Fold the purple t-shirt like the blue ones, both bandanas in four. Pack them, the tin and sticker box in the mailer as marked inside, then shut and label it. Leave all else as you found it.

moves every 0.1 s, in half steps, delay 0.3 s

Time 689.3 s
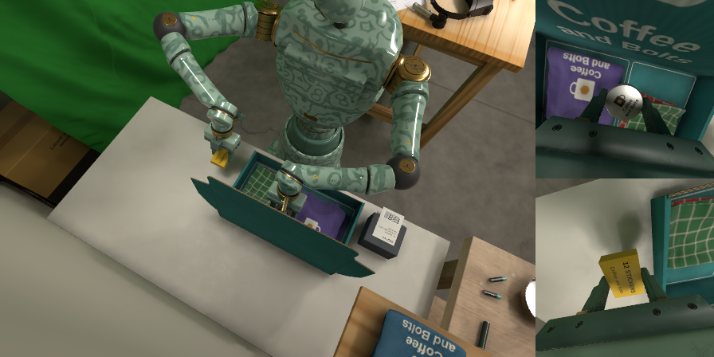C567 R464745372490598482589500454054e430667438 L511746320494598480412504546059e587686332

R499498499 L483556489
R500498497 L493552490
L498540493
L500522497
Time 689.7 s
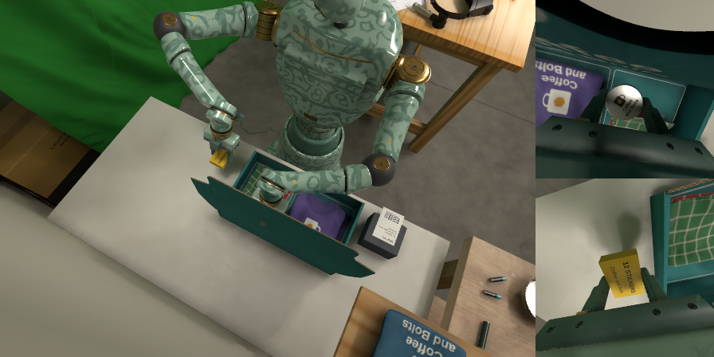C567 R464744371490598482588500452054e430667437 L502754318494598480412504546059e578690336

hold
hold
L503498500
hold
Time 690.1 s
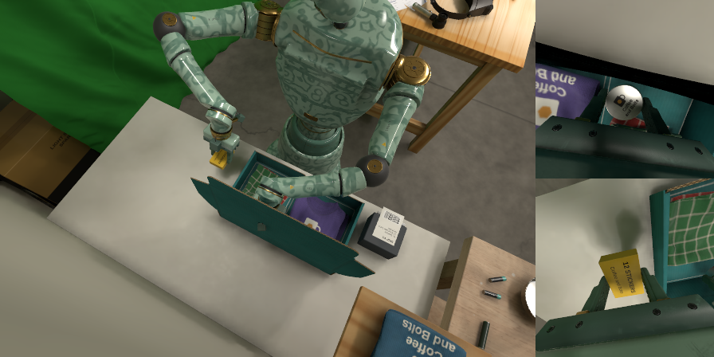C567 R464744371490598482588500452054e430667437 L501761317493598480412503547059e576696338

L500502500
L499504501
L500506503
L500508503
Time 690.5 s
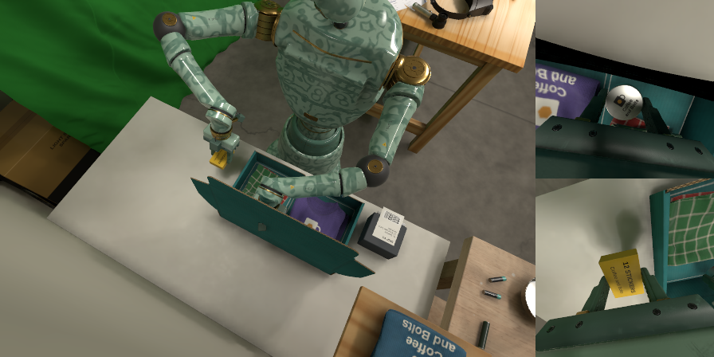C567 R464744371490598482588500452054e430667437 L502762317493598480412503547059e577696338

L497510503
L497510503500502500500
L499508501
L500508500
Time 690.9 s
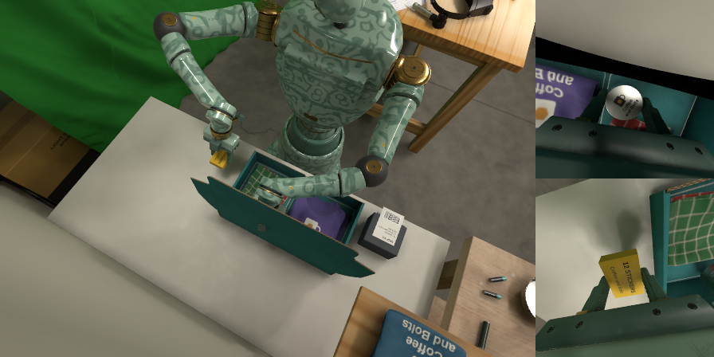C567 R464744371490598482588500452054e430667437 L501764317493598480412503547059e576697338

L500510503
L500510503
L500510500
L500510500
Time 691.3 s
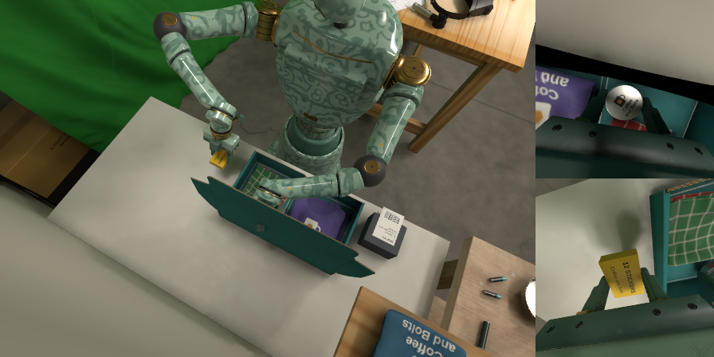C567 R464744371490598482588500452054e430667437 L501766317493598480412503547059e576698338

L500510503
L500508503
L500508500
L500508500
